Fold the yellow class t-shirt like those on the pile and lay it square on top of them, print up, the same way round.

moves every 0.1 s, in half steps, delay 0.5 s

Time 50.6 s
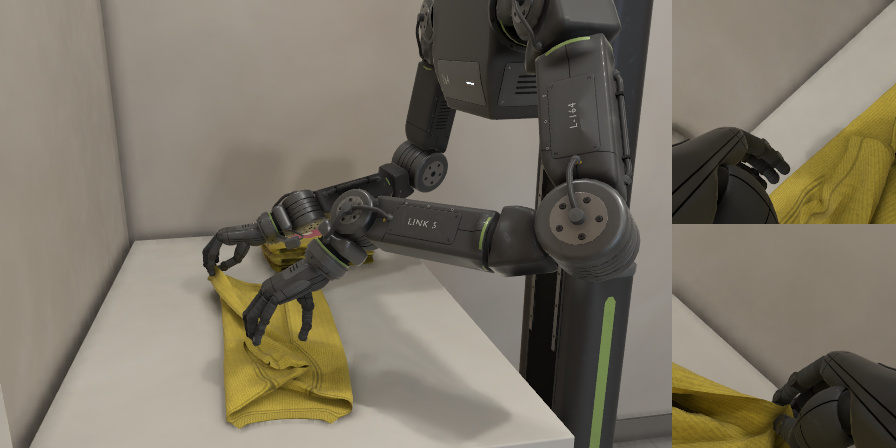C516 R440604530451587491415450485000t511542600i520548605m503551605r490544602l477546592e542564579 L477599452490599498597511520056t512495605i518426605m503426605r489425602l477425591e566551413

L483502521504492481500t500503500i500497500m500497500r500497500l500497499
L485502521504492481500t500506499i500494500m500493500r500493500l500494497
L483502519504492482500t500503500i500497500m500497500r500497500l500497498
L485502519504494482500t500506499i500494499m500493500r500494500l500495497
L485504519506494483500
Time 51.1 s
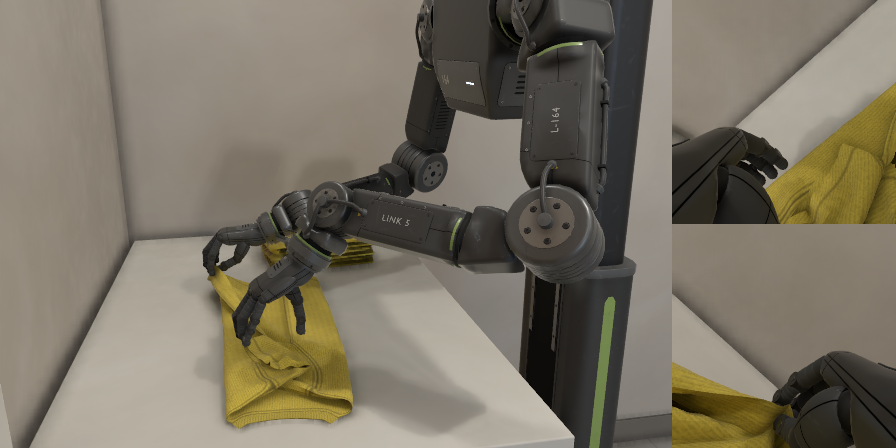C516 R440604530451587491415450485000t511542600i520548605m503551605r490544602l477546592e543564579 L474599455501600501597498525069t512502605i518420605m503420605r489420602l477420590e559553417

L491508514503494486500l500498499
L495516511502494490500m500499500
L500522508501494494500
L503526507l500499500
L505526507503496497500e496502507
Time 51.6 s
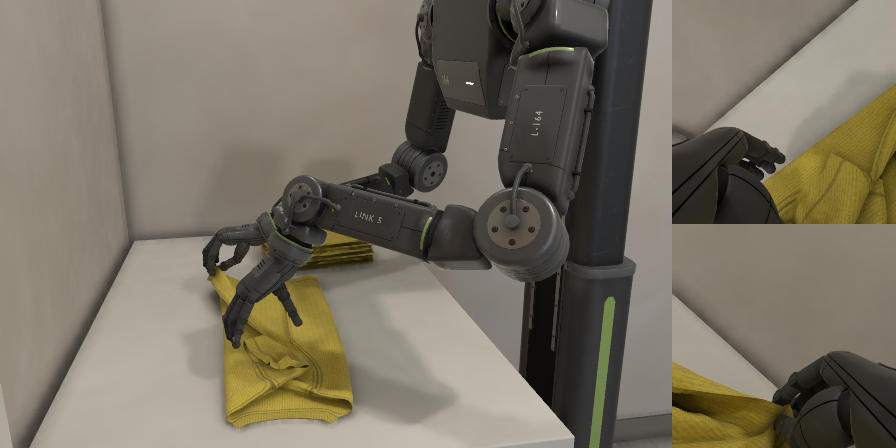C516 R440604530451587491415450485000t511542600i520548605m503551605r490544602l477546592e543564579 L471600459514599504595486529081t512509604i518413605m503411606r489411602l477413586e551554423

L505526505501496496500
L512518509
L522510511500498498500
L532502513
L536498514
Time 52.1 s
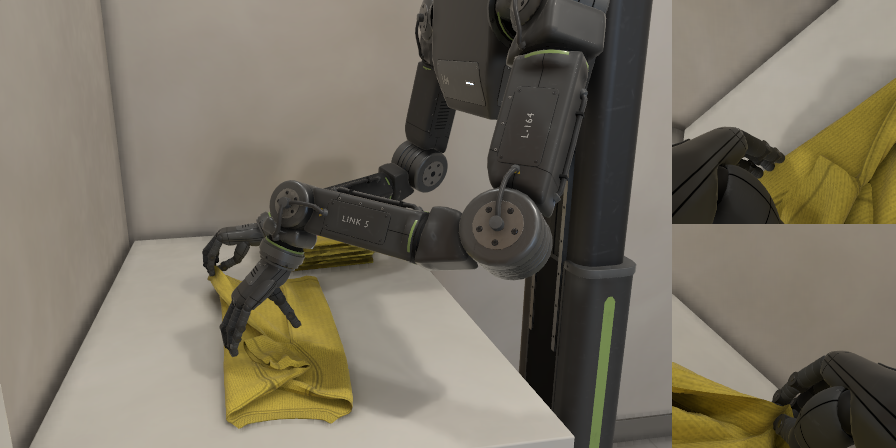C516 R440604530451587491415450485000t511542600i520548605m503551605r490544602l477546592e543564579 L471604461518598506593481532081t512510603i518412605m503410605r489410602l477412586e549555425

L538498515
L538498515
L535498516e515498489
L535500516e506492481
L535498516e495482468
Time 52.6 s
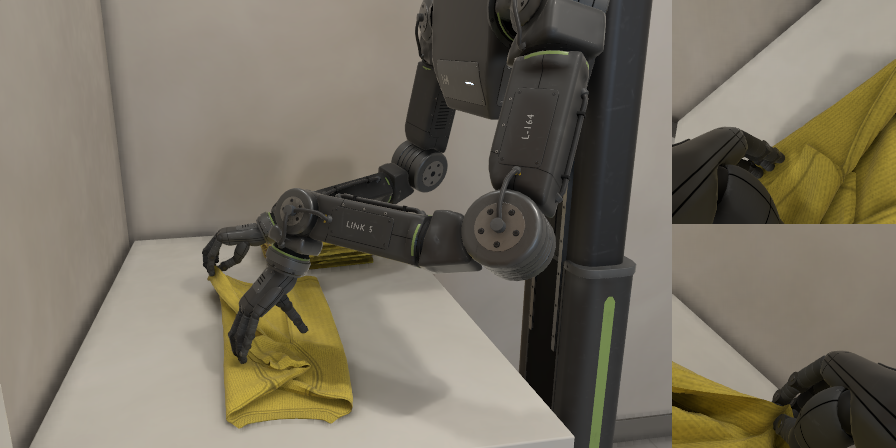C516 R440604530451587491415450485000t511542600i520548605m503551605r490544602l477546592e543564579 L475606463520598507592479533081t512511603i518412605m503410605r489410602l477413586e551556426

L535498516e485472458
L535498516e476466453
L536498514e473464455
L529500509e479472468
hold
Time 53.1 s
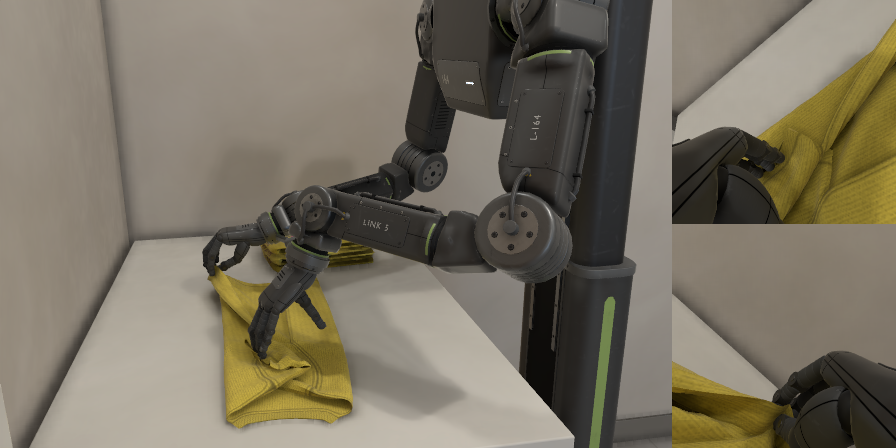C516 R440604530451587491415450485000t511542600i520548605m503551605r490544602l477546592e543564579 L481606466520598507592479533081t512511603i518412605m503410605r489410602l477413586e554556424

hold
hold
hold
hold
L511498507e490490491
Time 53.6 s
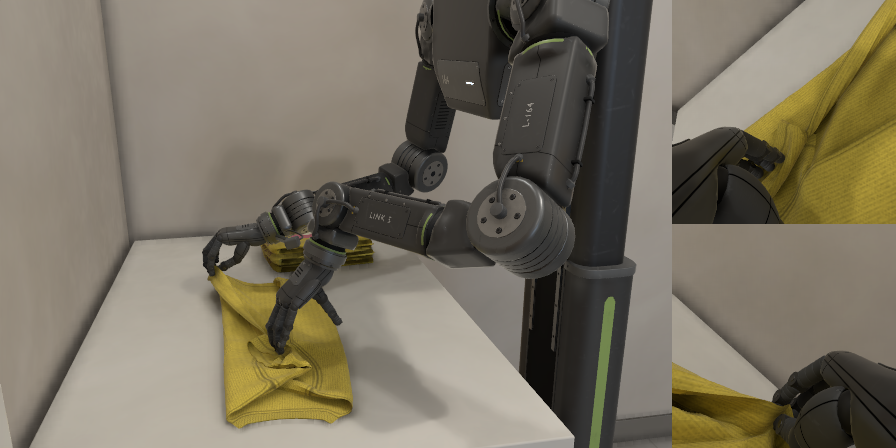C516 R440604530451587491415450485000t511542600i520548605m503551605r490544602l477546592e543564579 L487606468520598507592479533081t512511603i518412605m503410605r489410602l477413586e550550416

L520498511e479480483
L529500515e470472477
L533500516e467468476
L533500518e462466479
L535500516e459464482
L535500518e456464486
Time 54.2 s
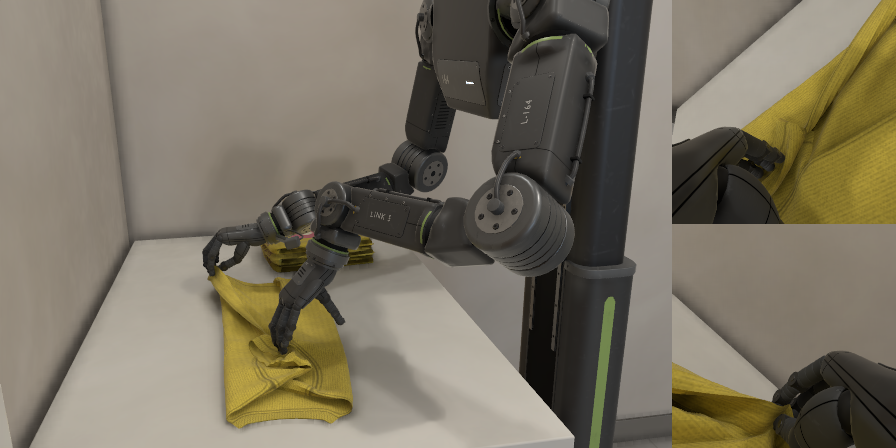C516 R440604530451587491415450485000t511542600i520548605m503551605r490544602l477546592e543564579 L488606469520598507592479533081t512511603i518412605m503410605r489410602l477413586e550550416

L535502516e454462487
L535502516e450462493
L534502514e448460496
L533500516e446462502
L534500514e448462504
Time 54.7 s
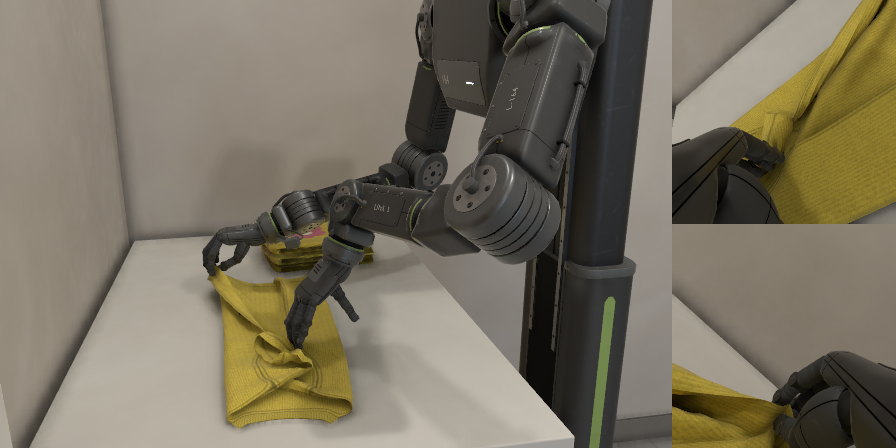C516 R440604530451587491415450485000t511542600i520548605m503551605r490544602l477546592e543564579 L494606472520598507592479533081t512511603i518412605m503410605r489410602l477413586e542542411

L524500510e460472505
hold
hold
L504498501
hold
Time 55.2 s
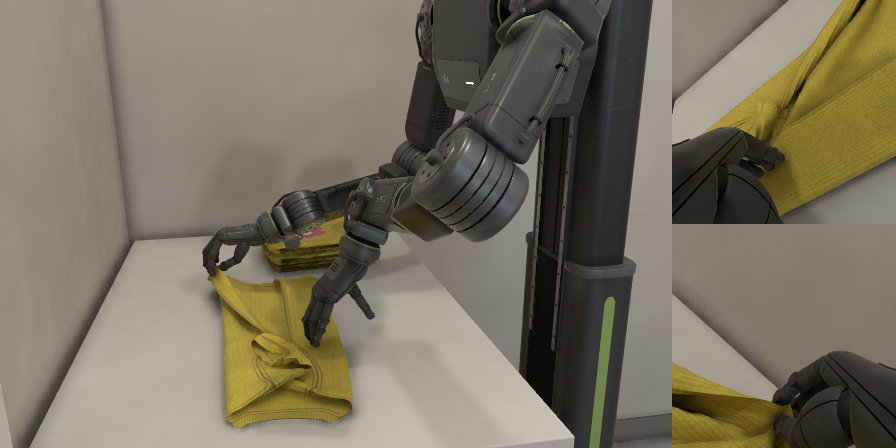C516 R440604530451587491415450485000t511542600i520548605m503551606r490544602l477546592e543564579 L501607475520598507592479533081t512511603i518412605m503410605r489410602l477413586e533535410

hold
L493490494500502500500t500498501i500501500m500502500r500502500l500501500
L485480486500506500500t500496502i500503501m500503500l500502501
L476472480500508502500t500493502i500501500m500501500r500504500
L472470477500508502500t500485503i500503501m500502500r500505500l499501501
L472468477500508502500t500498500i500501500m500504500
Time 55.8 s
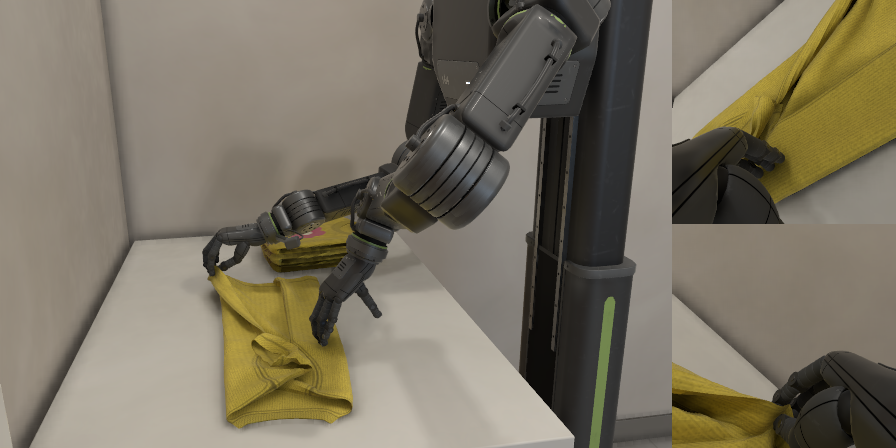C516 R440604530451587491415450485000t511542600i520548605m503551605r490544602l477546592e543564579 L502607476520598507592479533081t512511603i518412605m503410605r489410602l477413586e530533411

L470470477500508500500t500498499i500501499r500504500l499502501
L467476474498510500500i500499499m500505500r500503500l500502501
L461486466498508500500t500498500i500501499m500505500r500504500l500503501
L457494463500508500500t500498500i500502498m500505500r500504500l500503501e498470483
L456496461500506500500t500495500i500503498m500505500r500504500
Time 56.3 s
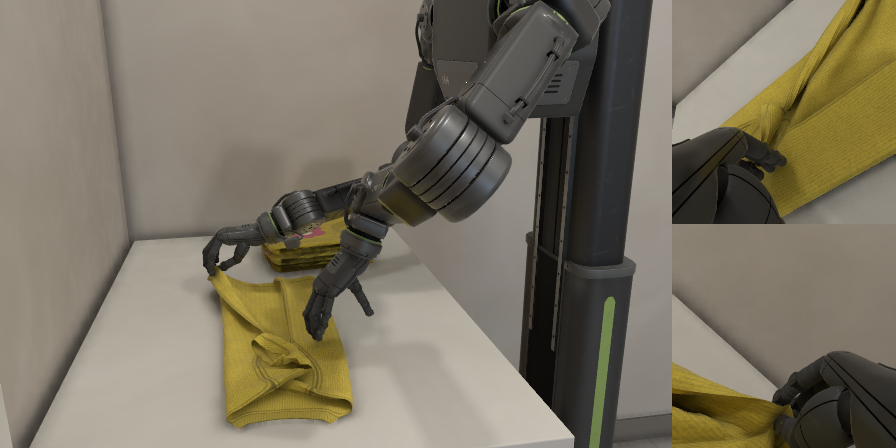C516 R440604530451587491415450485000t511542600i520548605m503551605r490544602l477546592e543564579 L499604474520598507593479530076t512503605i518417606m503412605r489415602l477417588e530530408

L456498459500506500500t500497500i500491498m500505500r500504500l500503501
L456498461500506500500t500496500i500496499m500502500r500503500
L456498461500506502500t501483499i500506500m500506499r500504500l501503501
L456500461500506502500t500496500i500505500m500504500r500504500l500506501
L461504466500506502500t500498500i500507499m500505500r500505500l500505501
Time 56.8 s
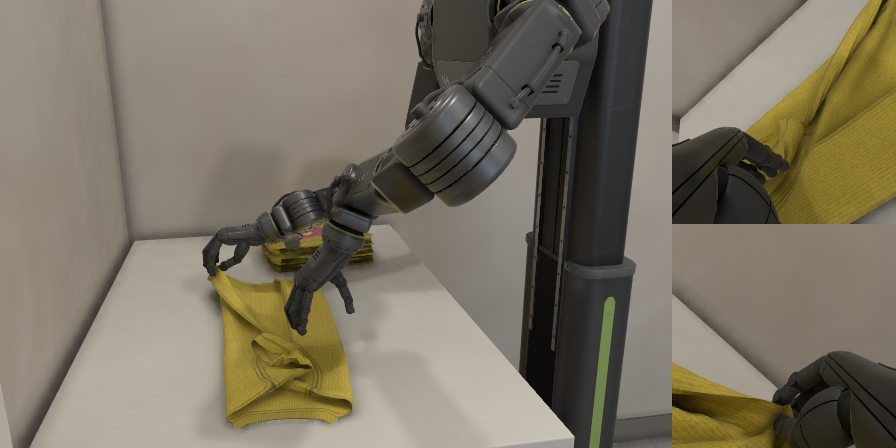C516 R440604530451587491415450485000t511542600i520548605m503551605r490544602l477546592e543564579 L492600468520598505595479525066t512500605i518422607m503420605r489420602l476420590e529525405

L467510472500506500500t500501500i500509499m500505500r500505500l500506501
L470514477m500505500r500505500
L474514480500504500500t500497500i500504500m500505500r500505500l500505500
L476516480500504502500t500496500i500504500m500505500r500505500
L477516482500504502500t500492499i500505500m500502500
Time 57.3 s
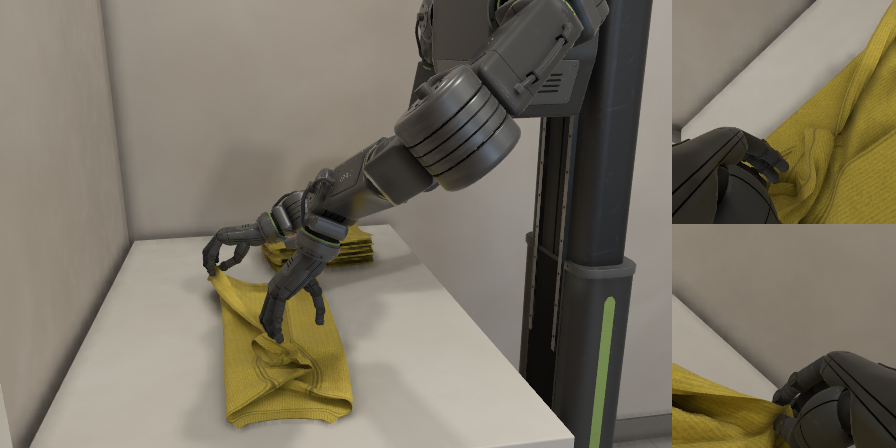C516 R440604530451587491415450485000t511542600i520548605m503551605r490544602l477546592e543564579 L483600459520598504596479521050t513488605i518424606m503427605r489427602l477427591e530520402

L483518486t500499500i500502500m500502500
L492518492500502500500t500494499i500504500m500502500e492502506
L497520497t500502500i500499500m500501500e492504506
L500520500i500499500
L502520500i500499500
